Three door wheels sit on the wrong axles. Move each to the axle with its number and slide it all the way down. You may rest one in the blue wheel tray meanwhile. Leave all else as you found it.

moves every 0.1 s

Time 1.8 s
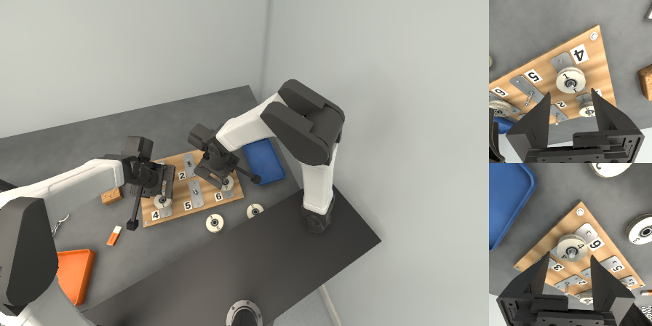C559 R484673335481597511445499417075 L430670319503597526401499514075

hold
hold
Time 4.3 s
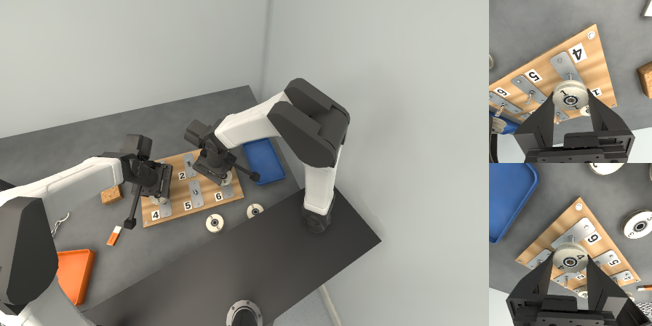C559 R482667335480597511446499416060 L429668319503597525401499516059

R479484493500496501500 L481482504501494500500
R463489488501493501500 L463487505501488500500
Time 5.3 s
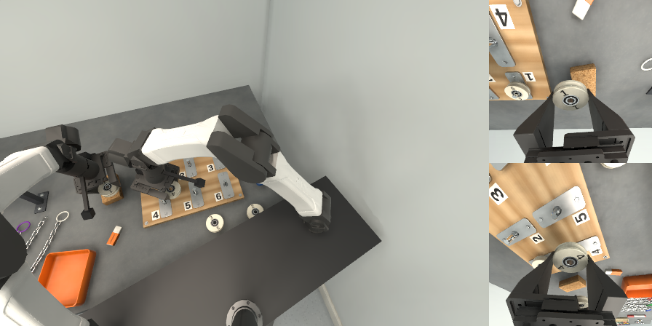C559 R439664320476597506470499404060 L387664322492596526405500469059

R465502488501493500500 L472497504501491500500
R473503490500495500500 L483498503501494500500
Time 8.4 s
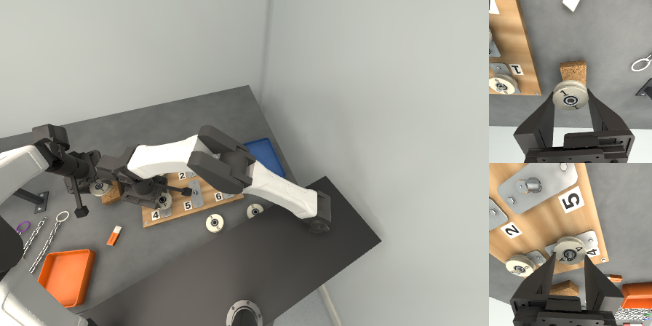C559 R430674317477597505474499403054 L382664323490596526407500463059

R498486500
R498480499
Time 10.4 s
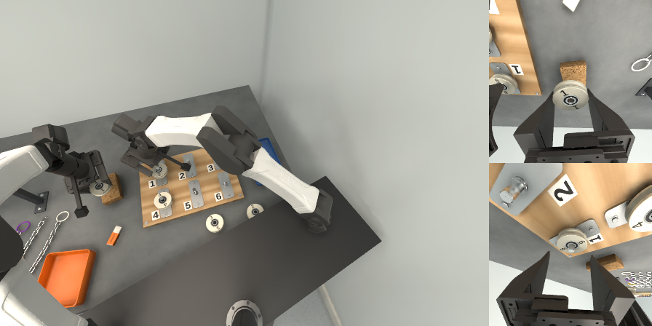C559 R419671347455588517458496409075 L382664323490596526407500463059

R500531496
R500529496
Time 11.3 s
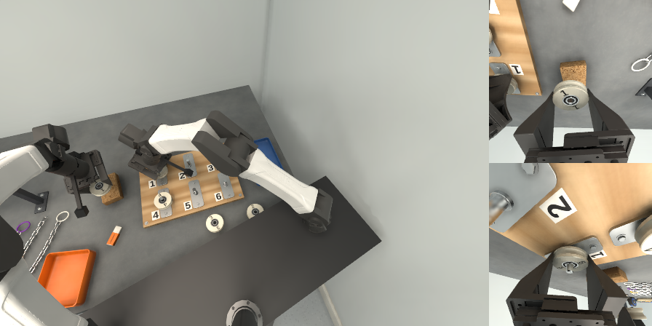C559 R419680347456588517458496409059 L382664323490596526407500463059

hold
hold
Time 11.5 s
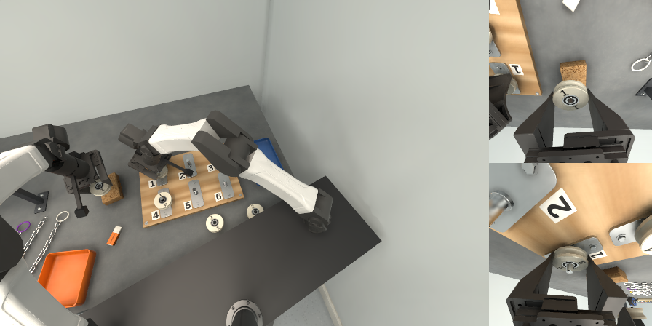C559 R419680347456588517458497409059 L382664323490596526407500463059

R497491498500499501506
R494475499501499503500
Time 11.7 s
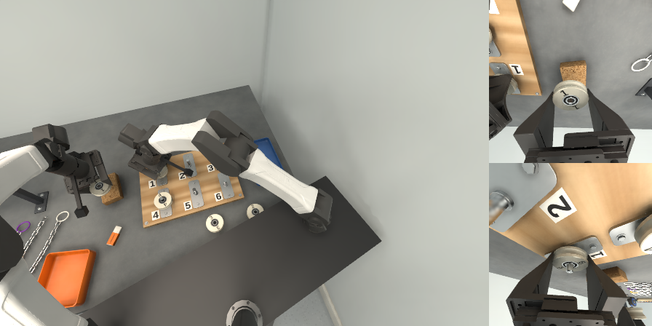C559 R419679347456588517458496409059 L382664323490596526407500463059

R494465499
R494458499
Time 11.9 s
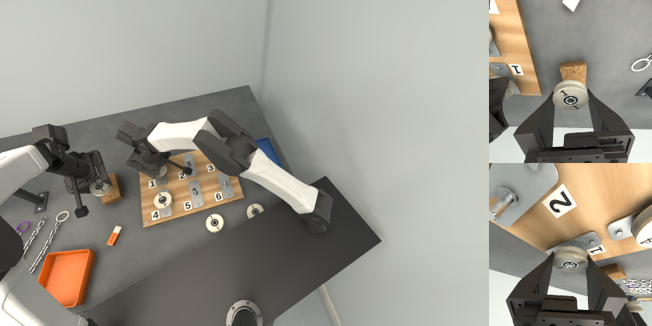C559 R419676347456588517458496409059 L382664323490596526407500463059

R495458498
R496462498
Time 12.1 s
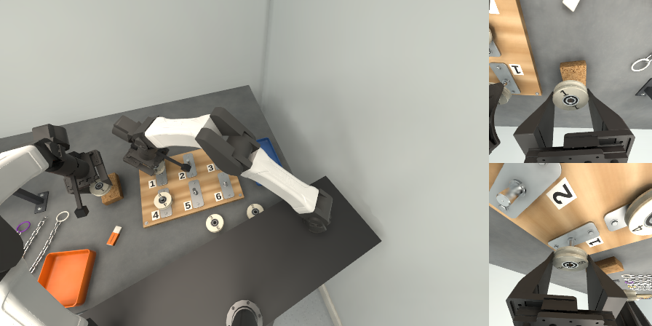C559 R419670347456588517458496409059 L382664323490596526407500463059

R500470497501499502500
R505479496 L501500501
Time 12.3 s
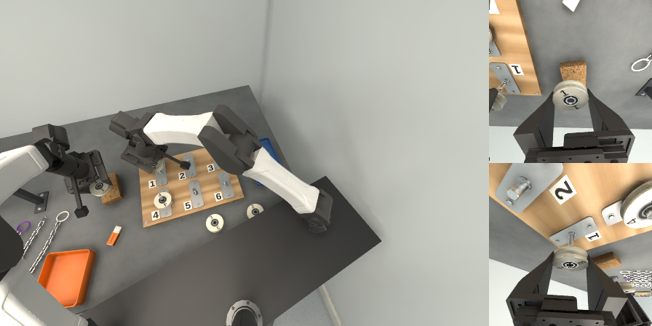C559 R420666347455588517458496409059 L382664323490596526407500463059

R514485495500500501500 L507500505500503500500
R523491492500501501500 L515500511500505500500
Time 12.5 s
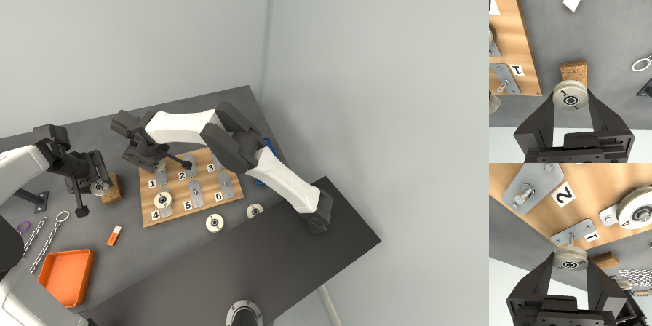C559 R423665346456588517458496409059 L383664323491596525407500464059

R531493491500502501500 L528500520500510500500
R537495492501503501500 L540499528500514501500
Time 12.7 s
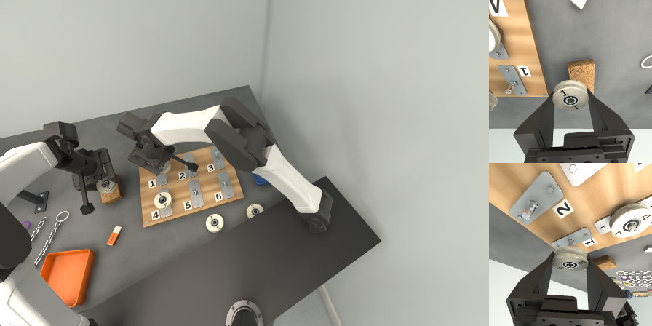C559 R429665344457589517457496410059 L388665327492596525405500470059

R542495493501503501500 L547499533501516501500
R546496493501504502500 L551499535501517501500
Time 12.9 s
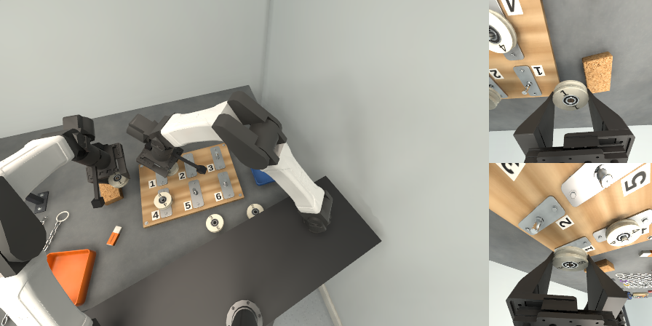C559 R437665343457589518456497410059 L397665332494596526402500479059

R552497493501505502500 L550499534500517501500
R555498492501505501500 L549500532500517501500
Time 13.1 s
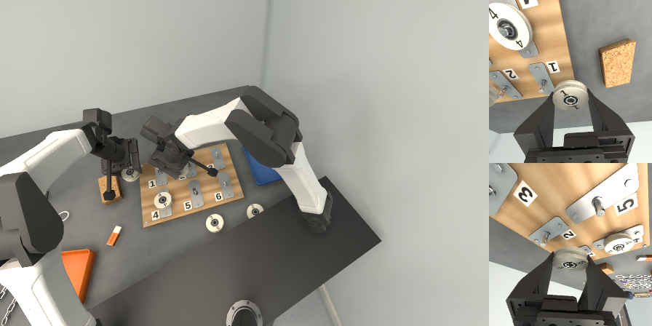C559 R446666341458589519453497412059 L405665338497596527401500490059

R557498491500505500500 L543501528500515500500
R558498491500505501500 L537501524500513500500
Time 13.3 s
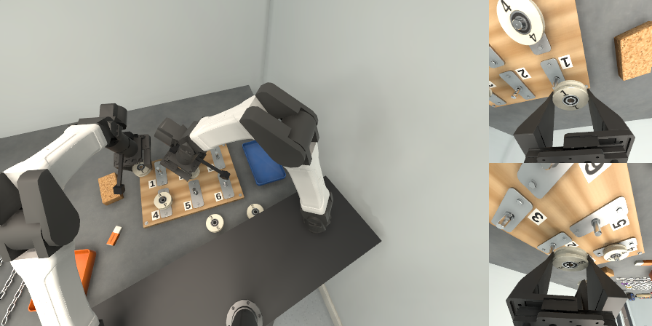C559 R456666340459589520451497413059 L412665343499596527400500498059

R558499491500505501500 L530504520500510500500
R555500492501505501500 L522506516500508500500
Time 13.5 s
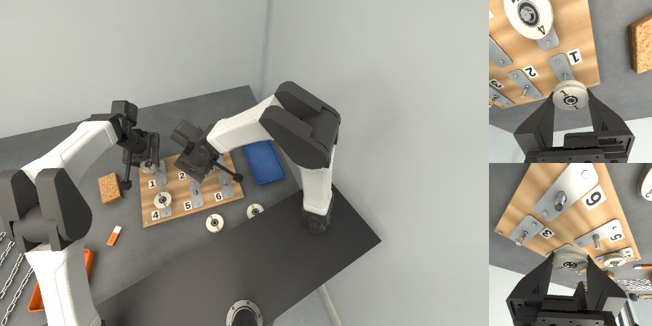C559 R467666338460589521448497414059 L417666346501597526400500504059

R548501492501504501500 L514508510
R541502493501503501500 L507507506
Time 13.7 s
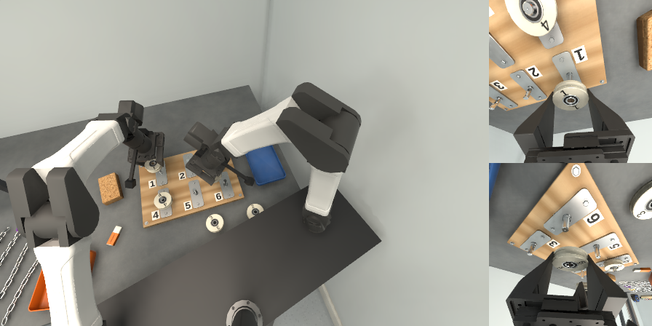C559 R475667337460589522446497416059 L419668347501597525400500506059

R532504495
R523506497501502501500
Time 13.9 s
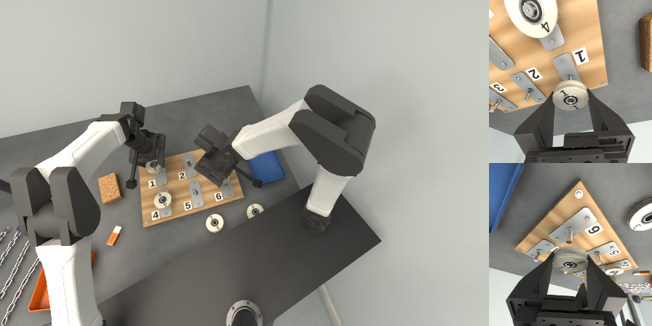C559 R481668336461589523445497416059 L420669347501597525400500506059

R512506499
R504505500
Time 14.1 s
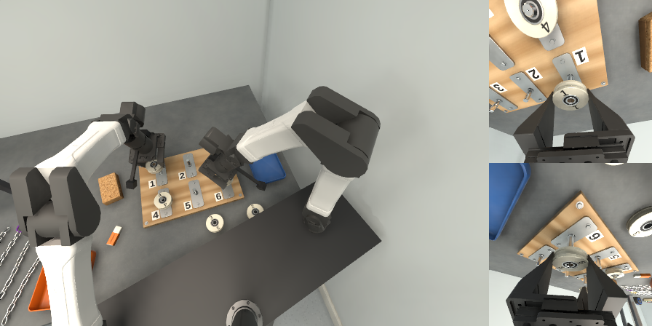C559 R484670335462590523445497417059 L420669347501597525400500506059

R499502502
hold
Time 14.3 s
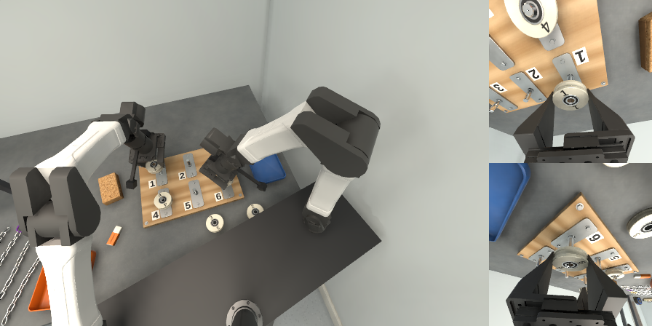C559 R484670335461589523445497417059 L420669347501597525400500506059

R498499502
R499499501500500501500
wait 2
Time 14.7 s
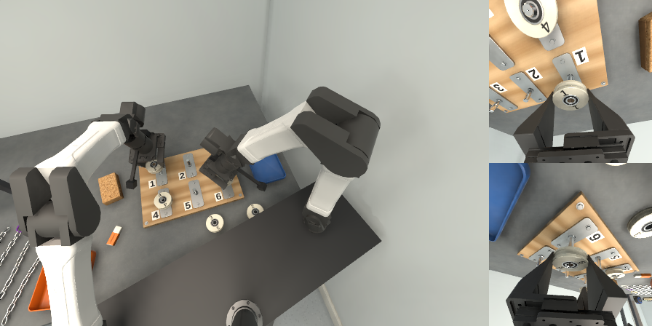C559 R483670335461589523445497417059 L420669347501597525400500506059

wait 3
R500502501 L500503506502501501500
R501506500500499500500 L499507507
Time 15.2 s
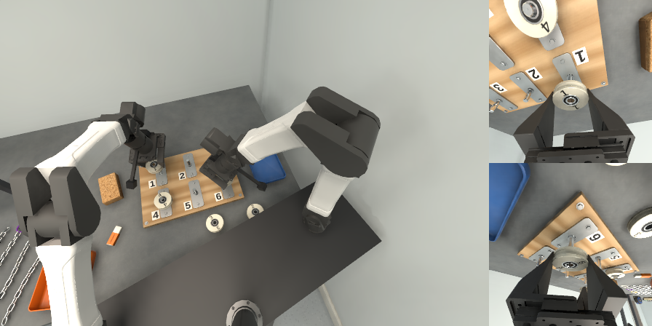C559 R484671335461589523445497417059 L420669347501597525400499507059

R501508500 L499509505501501500500
R500508500 L501510502500501500500
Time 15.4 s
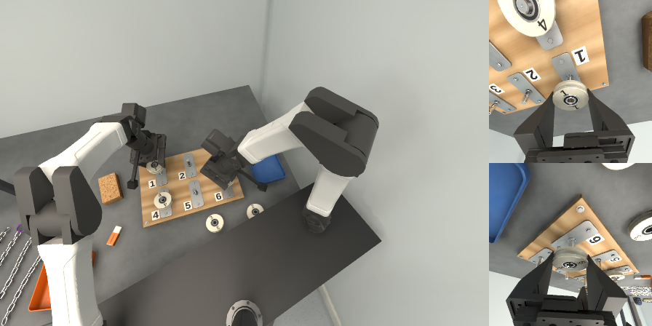C559 R484672335461589523445497416059 L419671348501597525400499507059

R499508501 L501509501
R498508502 L499509501
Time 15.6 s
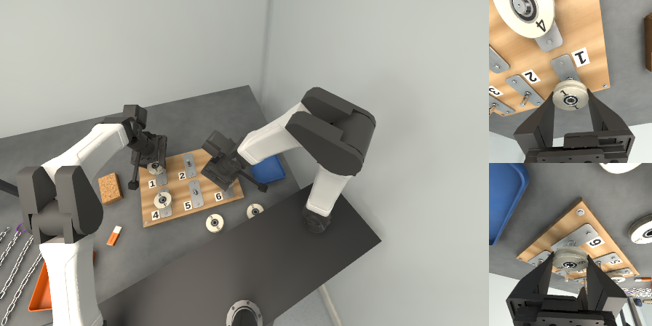C559 R484673335461589523445497417060 L419672348501597525400499507059

R498509501 L501510501
R502512499 L501511501
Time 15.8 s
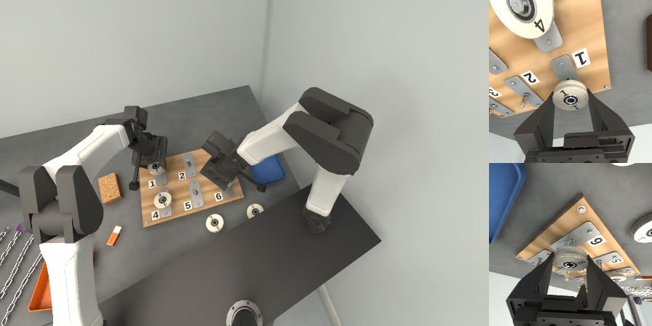C559 R483674335460589523445497416060 L420674348501597525400499507059

R503510499 L499509501
hold
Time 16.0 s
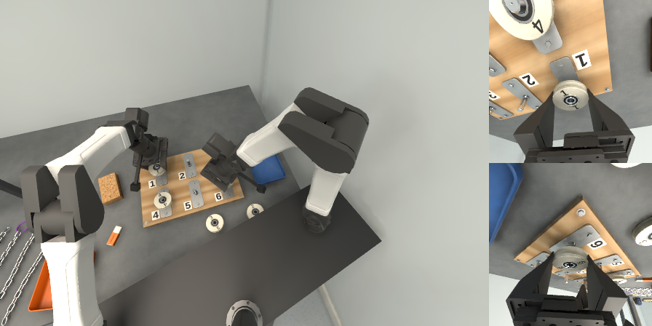C559 R483676335460589523445497416059 L419676348501597525400499507059

hold
hold
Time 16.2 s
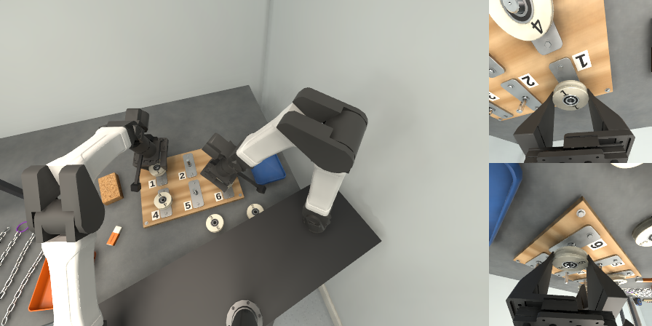C559 R483676335460589523445497416059 L419676348501597525400499507059

R503508500500500499508 L500506501500500500508
R502512500 L499511501500499500500
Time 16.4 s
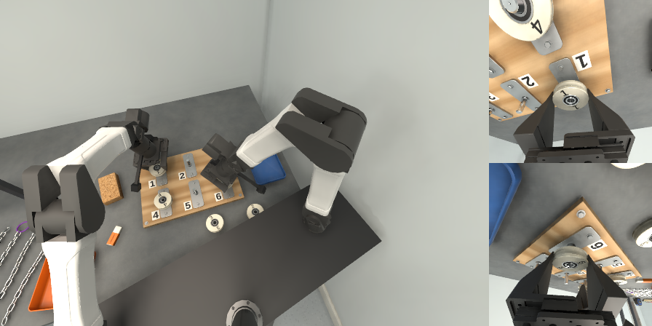C559 R483677335460589523445497416060 L419677348501597525400499507059

R502514499 L500514500
R503513500 L501513500
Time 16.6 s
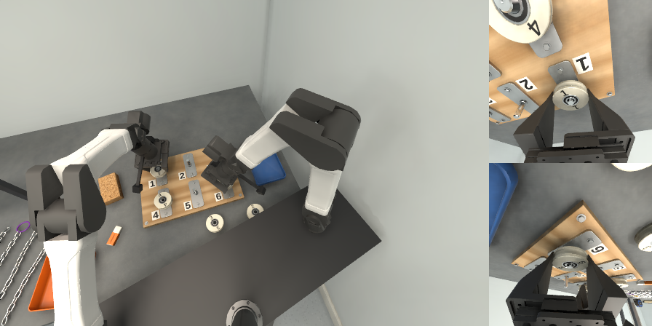C559 R483679335460589523445497416060 L420679348501597525400499507059

R505511499499501499500 L500512498
R506509497499501498500 L499511497499499500500
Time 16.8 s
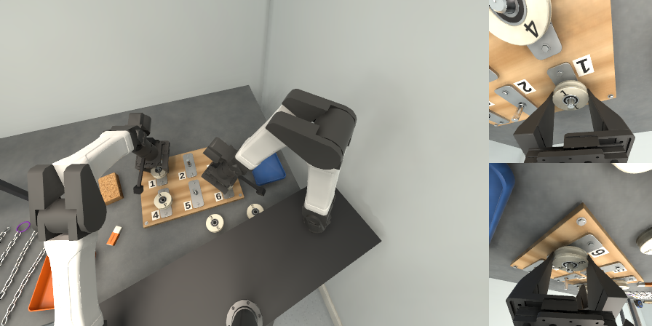C559 R483681335460589523445497417060 L419681348501597526400499507059

R508508497499500497500 L499511495497499500500
R509508496498500496500 L501512494
R509508495 L499512493
hold
L501513493
hold
R509507496498500497510 L499511494497500500510
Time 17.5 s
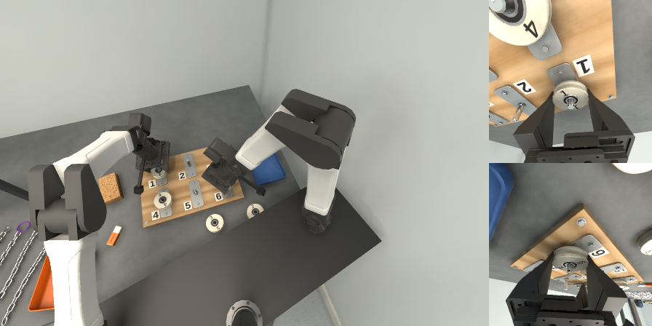C559 R483681335460589523445497417060 L419681348501597525400499507059

R505504498499500498500 L499505498499500500500
R500501499500500500515 L500498502501500500511
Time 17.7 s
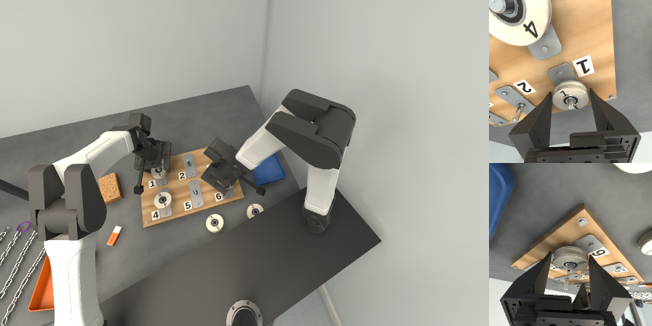C559 R483681335460588523445497416070 L419681348501597526400499507069

R500501500 L501497502
R500499500 L499496501501500501500
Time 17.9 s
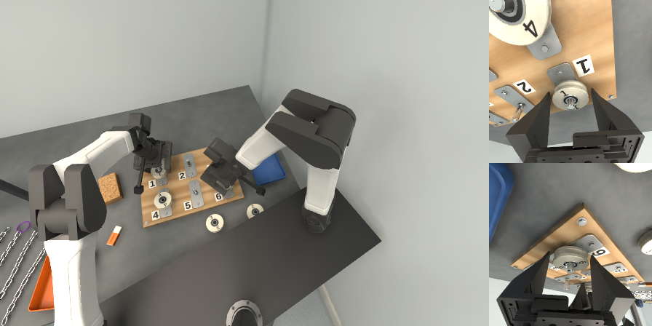C559 R483681335459588523445497417075 L420680348501597526400499507074

R499492500500500500500 L499488502
R498482501500500501500 L499478503502500500500
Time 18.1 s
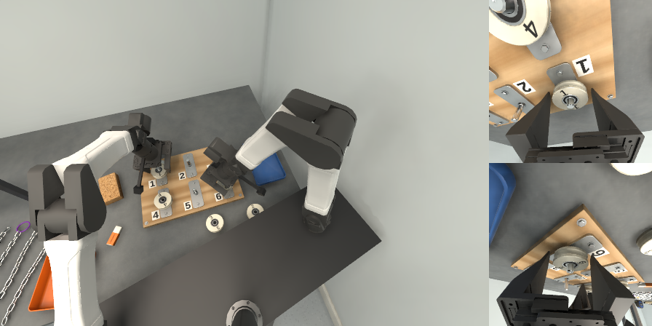C559 R483680335460589523445497417075 L419679348501597526400499507074

R496472501 L501468503
R496467501 L502463502
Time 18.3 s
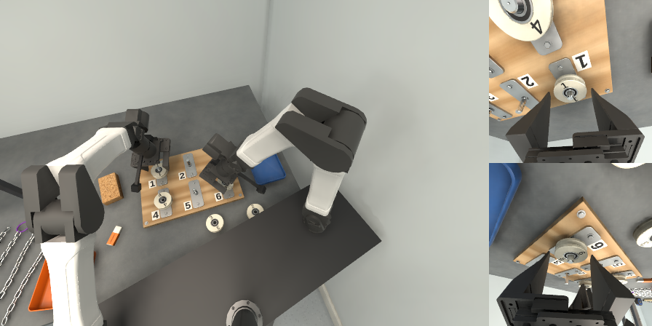C559 R483675336459588523445497417075 L419674348501596526400499507074

R499466500 L501464495
R502466499 L500466485
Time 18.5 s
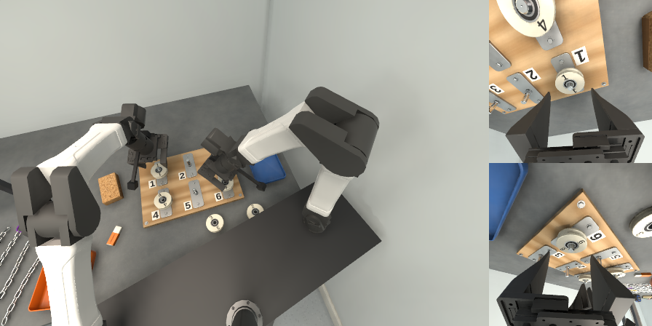C559 R483669336459588524445497417075 L419669347501596527400499507074

R504464497 L501469475
R505462496 L502472465
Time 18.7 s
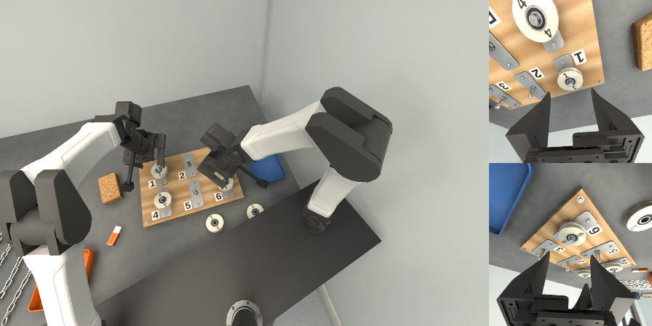C559 R484664335459588523445497417075 L419664343501596528400499507074

R505465496500500500500 L502474458499500500500
R504472497 L503476457
